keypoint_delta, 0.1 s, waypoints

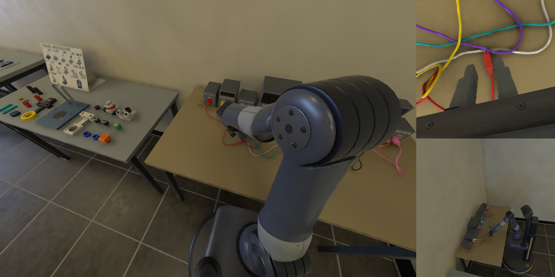R 170 531 428, 44 87 23, 47 -1 -88, 25. Base. Camera 593, 0 79 61, 100 0 0

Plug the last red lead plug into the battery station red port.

R501502501500500499500500499 B500501500
